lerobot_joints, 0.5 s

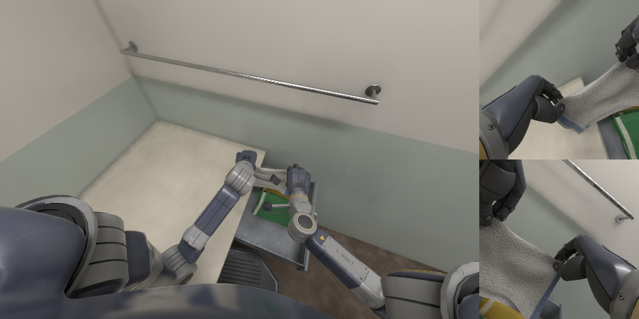R joints -84 -32 36 111 -62 -52 89, 462 -142 961, 67 -2 -74, 74 -3 67, 1, tips 17 45 122, 20 61 126, 4 60 127, -13 52 122, -28 54 109. L joints -54 8 20 107 -28 -70 30, 471 19 962, 24 -1 -97, -97 4 -24, 4, tips 16 -43 122, 20 -62 126, 3 -61 126, -12 -56 123, -27 -57 109. Torso joints 675. Base. Head 9 54. Camera 105 10 1526, 57 9 -81, 15 -99 0
{"right_j1.pos": -83.5, "right_j2.pos": -32.5, "right_j3.pos": 36.1, "right_j4.pos": 111.2, "right_j5.pos": -61.9, "right_j6.pos": -51.7, "right_j7.pos": 88.7, "right_grip.pos": 1, "right_thumb_x.pos": 17.2, "right_thumb_y.pos": 45.0, "right_thumb_z.pos": 122.0, "right_index_x.pos": 19.6, "right_index_y.pos": 61.1, "right_index_z.pos": 126.1, "right_middle_x.pos": 3.8, "right_middle_y.pos": 60.0, "right_middle_z.pos": 126.5, "right_ring_x.pos": -12.6, "right_ring_y.pos": 51.8, "right_ring_z.pos": 121.5, "right_little_x.pos": -27.7, "right_little_y.pos": 53.9, "right_little_z.pos": 109.2, "left_j1.pos": -54.3, "left_j2.pos": 8.0, "left_j3.pos": 19.7, "left_j4.pos": 106.7, "left_j5.pos": -28.3, "left_j6.pos": -69.7, "left_j7.pos": 30.4, "left_grip.pos": 4, "left_thumb_x.pos": 15.8, "left_thumb_y.pos": -42.7, "left_thumb_z.pos": 121.7, "left_index_x.pos": 19.7, "left_index_y.pos": -61.8, "left_index_z.pos": 125.8, "left_middle_x.pos": 3.2, "left_middle_y.pos": -61.4, "left_middle_z.pos": 126.0, "left_ring_x.pos": -12.4, "left_ring_y.pos": -56.4, "left_ring_z.pos": 122.6, "left_little_x.pos": -27.3, "left_little_y.pos": -56.7, "left_little_z.pos": 109.3, "t1.pos": 674.7, "forward.pos": 0.0, "left.pos": 0.0, "turn_left.pos": 0.0, "pan.pos": 8.6, "tilt.pos": 54.3}

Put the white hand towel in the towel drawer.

{"right_j1.pos": -83.7, "right_j2.pos": -32.2, "right_j3.pos": 36.7, "right_j4.pos": 110.8, "right_j5.pos": -61.7, "right_j6.pos": -51.3, "right_j7.pos": 88.5, "right_grip.pos": 0, "right_thumb_x.pos": 18.2, "right_thumb_y.pos": 66.3, "right_thumb_z.pos": 111.3, "right_index_x.pos": 19.6, "right_index_y.pos": 41.9, "right_index_z.pos": 118.7, "right_middle_x.pos": 4.5, "right_middle_y.pos": 49.0, "right_middle_z.pos": 121.2, "right_ring_x.pos": -12.6, "right_ring_y.pos": 51.7, "right_ring_z.pos": 121.5, "right_little_x.pos": -27.7, "right_little_y.pos": 53.8, "right_little_z.pos": 109.2, "left_j1.pos": -54.0, "left_j2.pos": 8.3, "left_j3.pos": 19.8, "left_j4.pos": 106.2, "left_j5.pos": -28.2, "left_j6.pos": -69.5, "left_j7.pos": 30.2, "left_grip.pos": 0, "left_thumb_x.pos": 18.6, "left_thumb_y.pos": -63.5, "left_thumb_z.pos": 111.6, "left_index_x.pos": 20.3, "left_index_y.pos": -44.2, "left_index_z.pos": 119.4, "left_middle_x.pos": 4.8, "left_middle_y.pos": -53.1, "left_middle_z.pos": 122.3, "left_ring_x.pos": -12.1, "left_ring_y.pos": -54.5, "left_ring_z.pos": 121.9, "left_little_x.pos": -27.2, "left_little_y.pos": -56.7, "left_little_z.pos": 109.3, "t1.pos": 674.7, "forward.pos": -25.7, "left.pos": 9.2, "turn_left.pos": -10.6, "pan.pos": 8.5, "tilt.pos": 54.4}
